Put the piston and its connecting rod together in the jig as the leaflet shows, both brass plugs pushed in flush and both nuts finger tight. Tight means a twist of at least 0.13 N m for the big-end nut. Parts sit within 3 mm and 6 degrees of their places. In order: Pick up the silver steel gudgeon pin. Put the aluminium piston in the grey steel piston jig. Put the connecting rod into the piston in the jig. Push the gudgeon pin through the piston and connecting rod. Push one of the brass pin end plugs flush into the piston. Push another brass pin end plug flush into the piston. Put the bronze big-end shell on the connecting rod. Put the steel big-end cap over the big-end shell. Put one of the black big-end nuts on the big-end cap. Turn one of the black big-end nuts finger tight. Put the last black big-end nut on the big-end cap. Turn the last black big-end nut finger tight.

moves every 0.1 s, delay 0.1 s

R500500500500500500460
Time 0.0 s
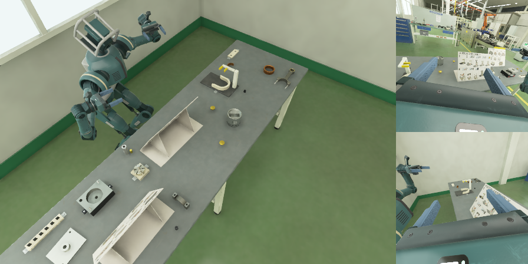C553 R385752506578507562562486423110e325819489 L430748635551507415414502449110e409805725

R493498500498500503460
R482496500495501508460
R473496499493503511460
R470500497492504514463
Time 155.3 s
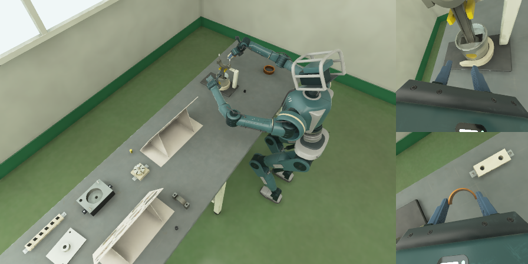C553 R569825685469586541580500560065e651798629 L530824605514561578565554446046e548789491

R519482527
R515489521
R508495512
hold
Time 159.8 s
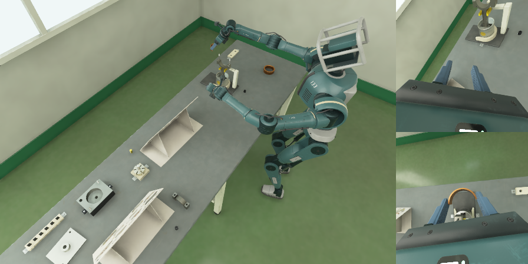C553 R524776642455586525548500588065e620749614 L519781540480561577582554479046e584746444

R500500501500499500500 B488493549
B491495537
B495497523
B498499510
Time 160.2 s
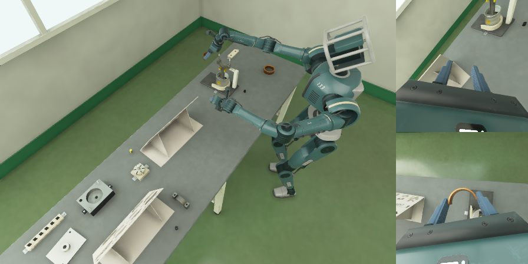C553 R511776617451586517533500595065e610749605 L523781516468561573584554492046e602746430

hold
hold
hold
hold
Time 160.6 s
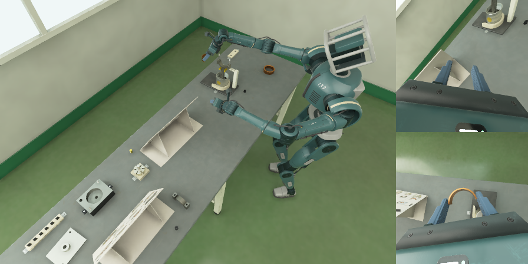C553 R510776616451586516532500595065e609749605 L523781515468561572584554492046e602746430

hold
R505489504496503500500
R511477508491505500500
R517468511487508499500
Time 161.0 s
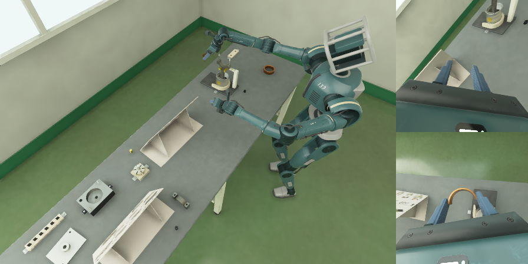C553 R512771617451586513535506593065e610747607 L523781514468561572584554492046e602746430

R520467512485510498500
R521470512484510498500
R521475512484510498500
R521481510484511498500
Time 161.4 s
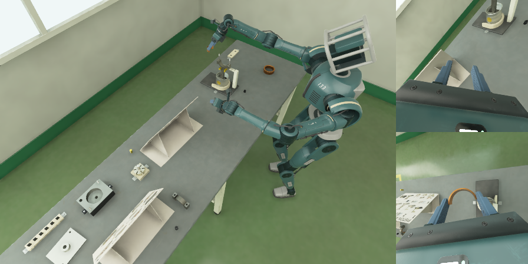C553 R521759622454589500549525584065e614742612 L523781514468561572584554492046e602746430

R522485509485511498500
R522490508485511497500
R522494507485511497500
R522498506485511497500
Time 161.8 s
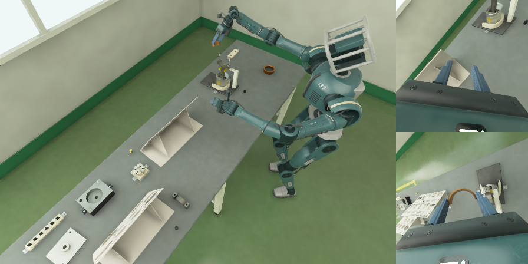C553 R530754625455589487562541567065e619743619 L523781514468561572584554492046e602746430

R522502506485511497500
R521505505484511496500
R520507505484510496500
R519509504485510496500
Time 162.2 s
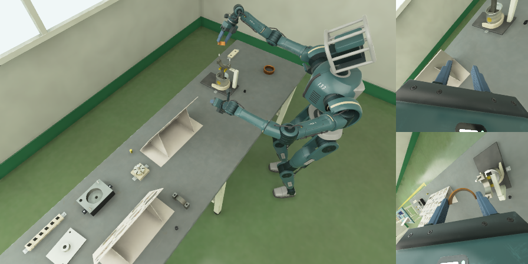C553 R539756627456586474573551545065e625749626 L523781514468561572584554492046e602746430

R519512504486511495500
R519515503485511495500
R517516503485511495500
R516517502485511495500
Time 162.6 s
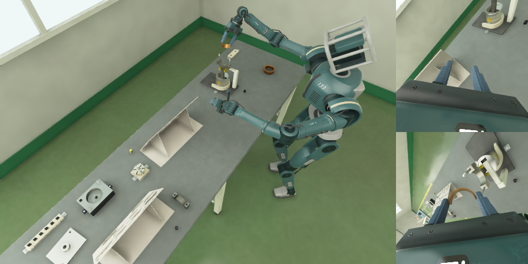C553 R546761628456583465581553524065e630754630 L523781514468561572584554492046e602746430

R515518502485511495500e517521508
R514519502486511495500e517519508
R512520502486510494500e518516507
R510519502485510494500e516515505
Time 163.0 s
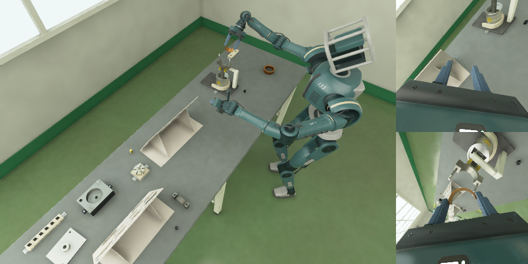C553 R552769629455577455587549499065e638763634 L523781514468561572584554492046e602746430

R509520502485511494500
R507520501486510494500
R505519501486510494500
R503517502485510493500
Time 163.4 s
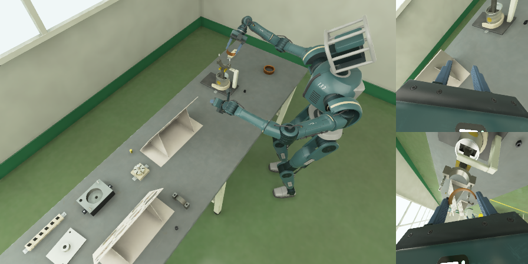C553 R556778630453569445588538472065e646770636 L523781514468561572584554492046e602746430

R502517502485510493500
R499515502485510493500
R497514502486510493500
R494511502486510493500
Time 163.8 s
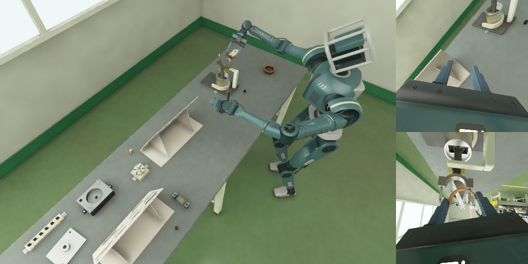C553 R556785631451561437586520453065e648774635 L523781514468561572584554492046e602746430

R492509502486509493500
R490505503486509494500
R489503502488508494500
R493501501493505496500
